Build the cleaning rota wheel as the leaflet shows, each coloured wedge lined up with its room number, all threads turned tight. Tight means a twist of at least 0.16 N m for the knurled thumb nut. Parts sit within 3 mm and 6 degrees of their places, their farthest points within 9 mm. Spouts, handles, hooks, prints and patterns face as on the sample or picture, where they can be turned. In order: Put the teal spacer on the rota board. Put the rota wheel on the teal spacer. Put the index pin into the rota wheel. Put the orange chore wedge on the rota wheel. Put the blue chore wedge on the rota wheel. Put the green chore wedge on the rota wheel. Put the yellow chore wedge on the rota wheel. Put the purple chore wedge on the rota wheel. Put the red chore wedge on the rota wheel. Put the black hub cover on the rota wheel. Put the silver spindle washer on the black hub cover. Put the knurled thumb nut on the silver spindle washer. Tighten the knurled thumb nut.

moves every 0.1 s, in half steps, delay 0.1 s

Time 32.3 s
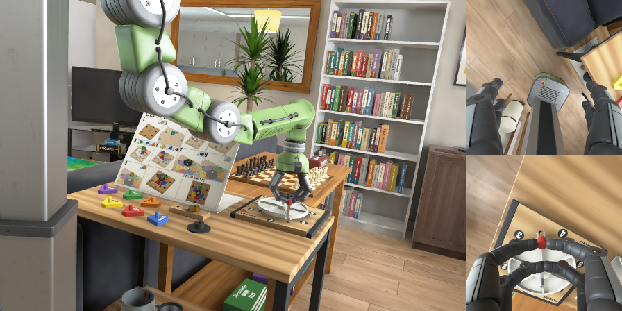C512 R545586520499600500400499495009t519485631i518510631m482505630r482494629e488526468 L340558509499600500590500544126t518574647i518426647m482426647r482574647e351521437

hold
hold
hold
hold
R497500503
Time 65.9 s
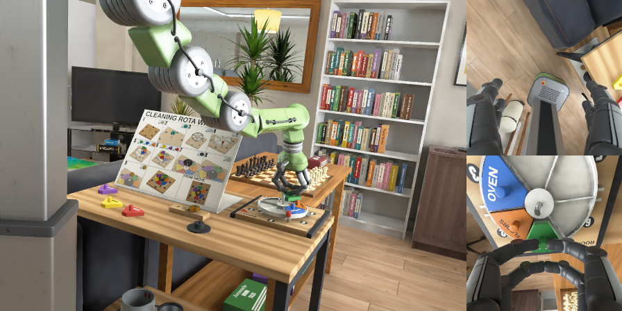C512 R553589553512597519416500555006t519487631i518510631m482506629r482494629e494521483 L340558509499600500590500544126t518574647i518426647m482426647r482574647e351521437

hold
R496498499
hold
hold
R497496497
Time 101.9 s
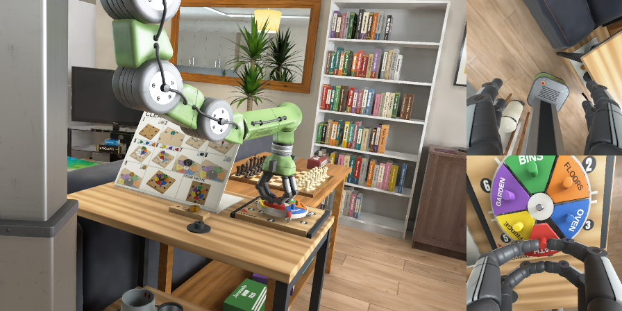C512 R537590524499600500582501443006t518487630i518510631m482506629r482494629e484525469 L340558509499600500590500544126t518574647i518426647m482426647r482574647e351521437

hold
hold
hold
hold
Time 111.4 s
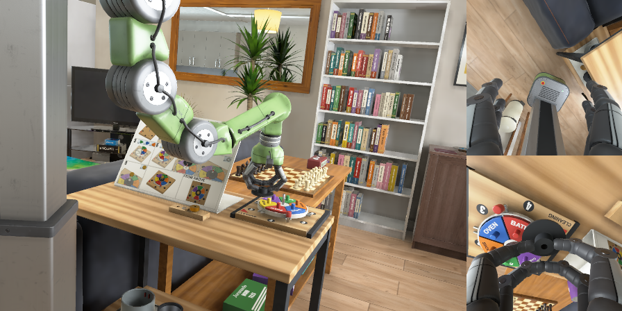C512 R529581532501598522400499507022t517482631i518519631m482506629r482496630e476537462 L340558509499600500590500544126t518574647i518426647m482426647r482574647e351521437

R584500553501564498500
R563500540501538498500
R542502525
R519500512
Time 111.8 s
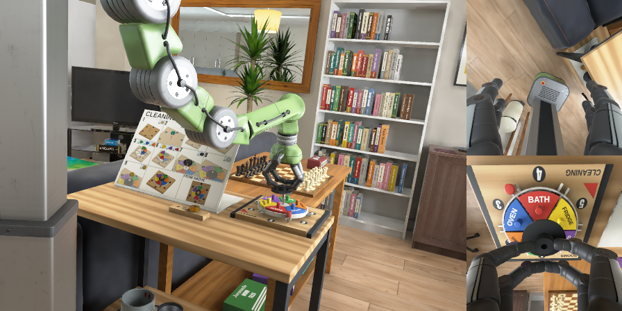C512 R546582542509598519411500545022t517482631i518519631m482506629r482496630e487530473 L340558509499600500590500544126t518574647i518426647m482426647r482574647e351521437

hold
Rt502516491i500475485m500480486r500520485
R497498497t502512493i499480489m500485490r500516489
Rt501509496i499485493m500489494r500511494
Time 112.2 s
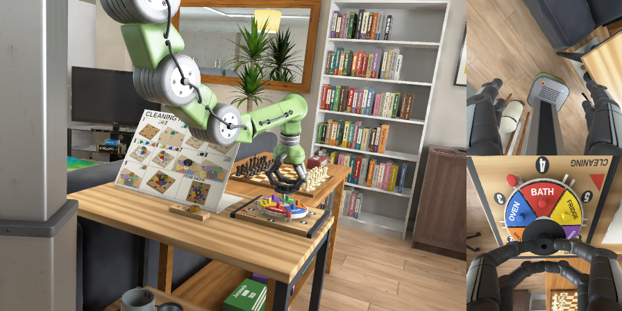C512 R547582543510598520410500545022t518481631i518519631m482506629r482496630e488528475 L340558509499600500590500544126t518574647i518426647m482426647r482574647e351521437

Ri499485493
R499502498502500499500
R499506498507500496500r500511493
R497508495507500496500
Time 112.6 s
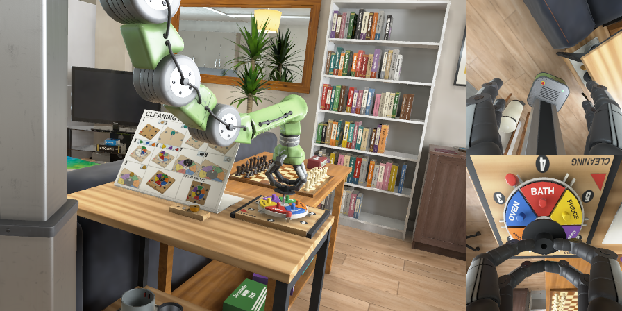C512 R547582543510597521410500544022t518481631i518519631m482506630r482495630e488528474 L340558509499600500590501544126t518574647i518426647m482426647r482574647e351521437

R499508496
R499512498
R498522499
R498530499
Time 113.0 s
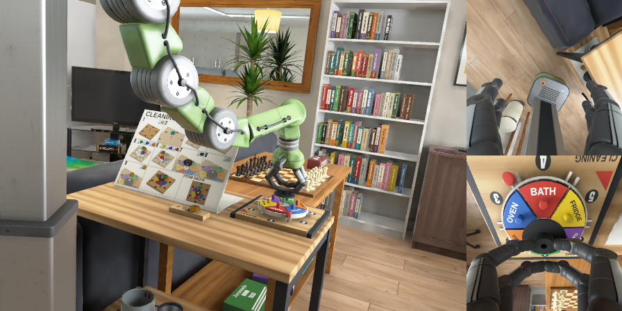C512 R547585543512597523410500545022t518481631i518519631m482506630r482495630e487530473 L340558509499600500590500544126t518574647i518426647m482426647r482574647e351521437

R499530498
R499524498
R499514498
R498506499
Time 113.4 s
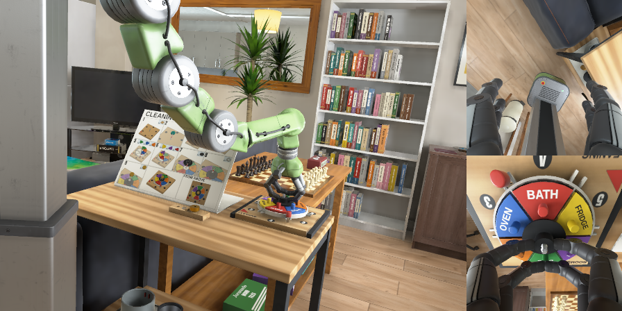C512 R547591543512597523410500544022t518481631i518519631m482506630r482495630e487531472 L340558509499600500590501544126t518574647i518426647m482426647r482574647e351521437

hold
Rt500510494i500484492m500488492r500512491
Rt500512493i500482490m500486491r500514490
Rt500510494i500484492m500488492r500512492
Rt500505498i500491497m500494497r500507497
R499498498t500500501i500499500m500499500r500501500
Rt500499500i500501500m500501500r500499500
R501496498t500499500i500501500m500501500r500498500
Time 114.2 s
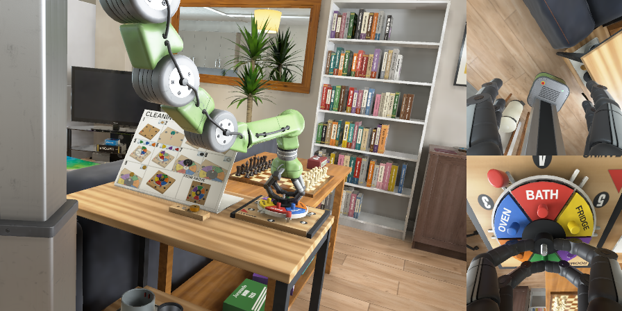C512 R547592543512597523410500544023t518480631i518520631m482507630r482495631e487531472 L340558509499600500590500544126t518574647i518426647m482426647r482574647e351521437

Rt500498499i500502499m500502499r500498499
Rt500497499i500502499m500502499r500498499
R499494498t500495499i500505499m500510499r500491499
Rt500499500m500511501r500487500
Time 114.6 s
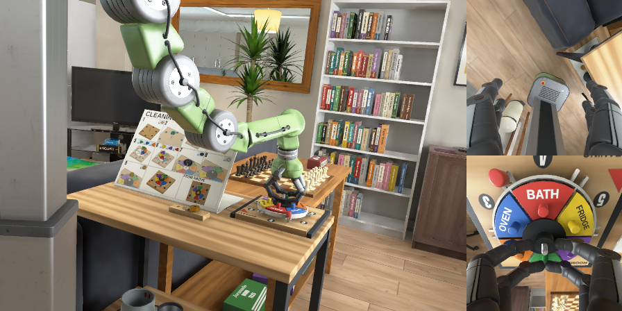C512 R548592543512597523410500544028t518478631i518522631m482509630r482493630e487531472 L340558509499600500590501544126t518574647i518426647m482426647r482574647e351521437

R496486499t500502500i500501500
R496470499497500503500t500504500i500498500m500505501
R487458496494498505500t500503500i500496500
R469454491493496504500t500502500i500495500
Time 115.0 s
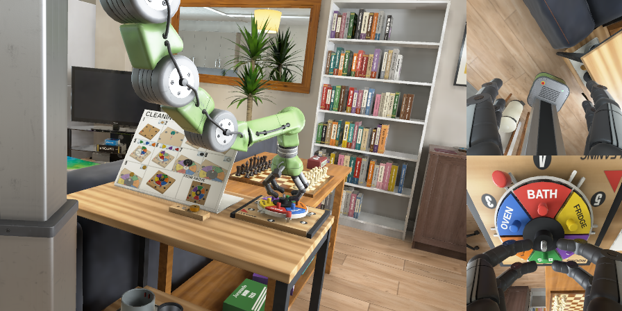C512 R547589543511597522410500544031t518478631i518525631m482519631r482481630e487531473 L340558509499600500590501544126t518574647i518426647m482426647r482574647e351521437

R439468480491480503500
R411480471491458502500i500498500
R388494464491440502500
R376504460491428502500
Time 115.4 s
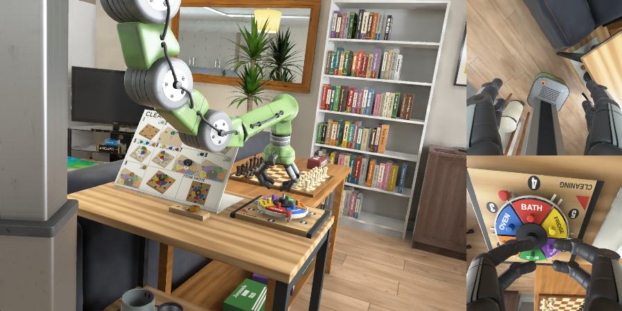C512 R536582540506598518405501531024t518480631i518520631m482520631r482480631e482533470 L340558509499600500590501544126t518574647i518426647m482426647r482574647e351521437

R372510461491422502500
R371514465491422502500
R369516469490422499500
R368516475490420499500
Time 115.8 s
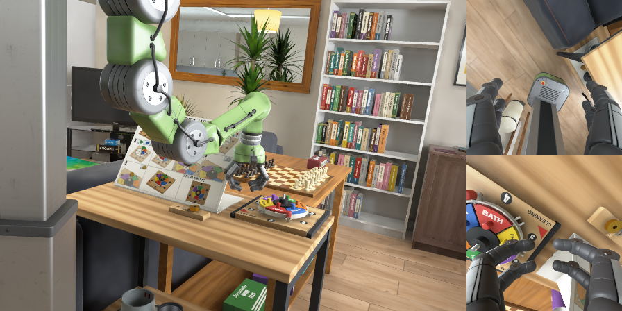C512 R510584532498599514402501479024t518480631i518520631m482520631r482480631e469538461 L340558509499600500590501544126t518574647i518426647m482426647r482574647e351521437

R365514482492420498500
R367514491492422498500
R375520498493428496500
R388528504495440496500
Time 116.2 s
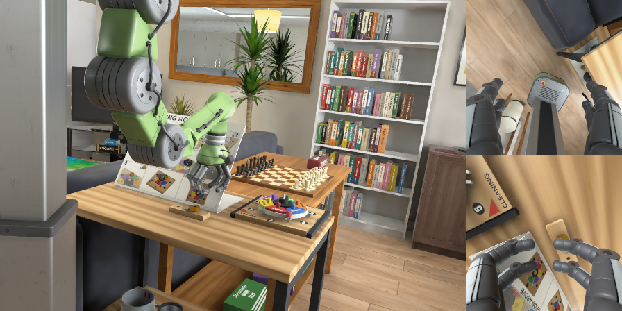C512 R483587529496600506428501430024t518480631i518520631m482520631r482480631e458540455 L340558509499600500590501544126t518574647i518426647m482426647r482574647e351521437

R415536504495460494500
R451540504495480494500
R479532502497492495500
R492516498
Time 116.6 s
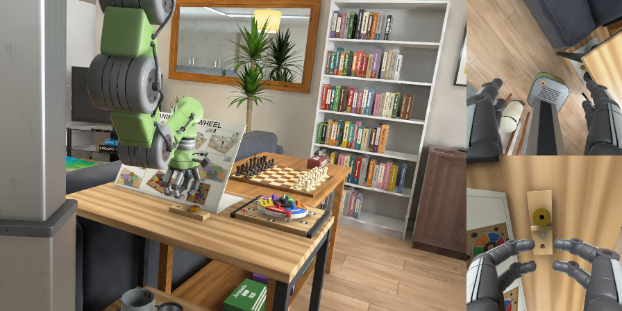C512 R465594530500600500453500412024t518480631i518520631m482520631r482480631e454541454 L340558509499600500590500544126t518574647i518426647m482426647r482574647e351521437

hold
hold
hold
R504508501
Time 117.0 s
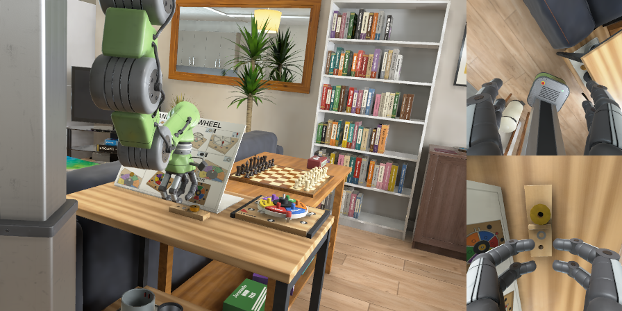C512 R465596530501600500454500411024t518480631i518520631m482520631r482480631e454541454 L340558509499600500590500544126t518574647i518426647m482426647r482574647e351521437

R506518502
R506524500
R502524499
R501520498
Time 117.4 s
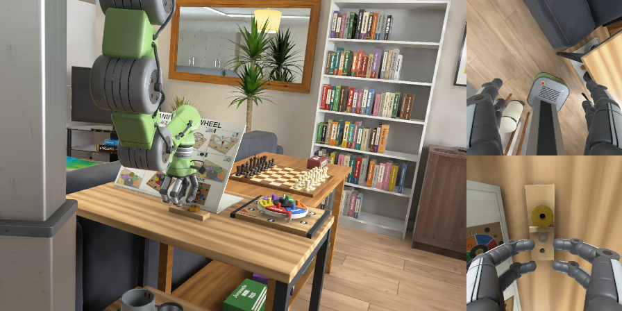C512 R465599530500600500454500411024t518480631i518520631m482520631r482480631e454542454 L340558509499600500590500544126t518574647i518426647m482426647r482574647e351521437

R501510498
R499504498
hold
hold
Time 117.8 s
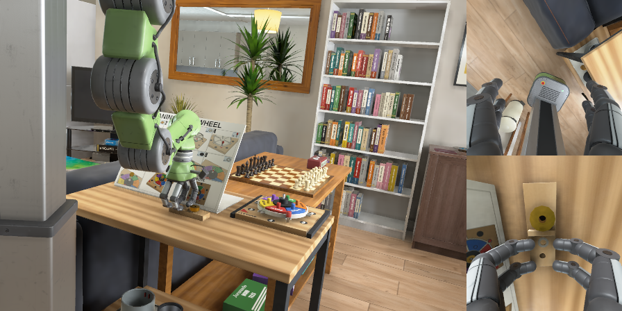C512 R466602530500600500454500411024t518480631i518520630m482520630r482480630e454543454 L340558509499600500590500544126t518574647i518426647m482426647r482574647e351521437

R501502498t500502500i500497500m500498500r500503500
Rt500504500i500495500m500495500r500505500
Rt500504500
Rt500504500i500495500m500495500r500505500
Rt500503500i500495500m500496500r500504500
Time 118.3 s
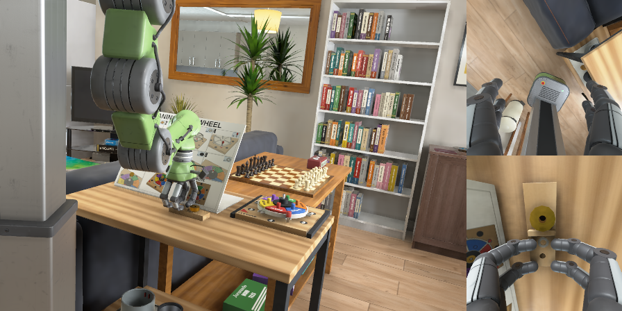C512 R466602530500600500454500411017t518483630i518516630m482516630r482483630e454543454 L340558509499600500590500544126t518574647i518426647m482426647r482574647e351521437

Rm500496500r500504500
Rt500503501i500496501m500496501r500504501
Rt500503501i500496501m500496501r500504501
Rt500498500i500501500m500496500r500504500
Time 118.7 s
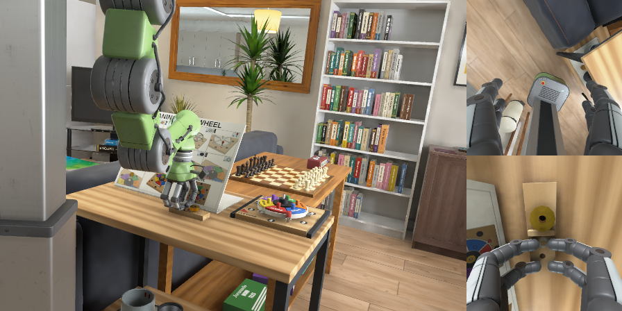C512 R466602530501600500454500411010t518486630i518512630m482512630r482488630e454543454 L340558509499600500590500544126t518574647i518426647m482426647r482574647e351521437

Rm500495500r500505500
Rm500495500r500505500
Rt500501500i500500501m500498500r500502500
Rt500504499i500496498m500498498r500502498
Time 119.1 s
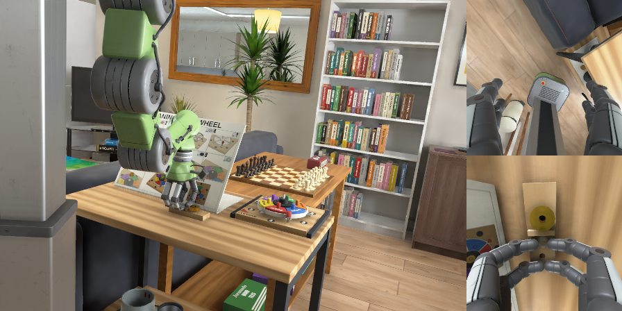C512 R465602530501600500454500411012t518485630i518512630m482507630r482493630e454543454 L340558509500600500590500544126t518574647i518426647m482426647r482574647e351521437

Rt500506498i500492497m500495497r500505497
Rt500507497i500491495m500493495r500508495
Ri500491496m500493496r500507496
hold
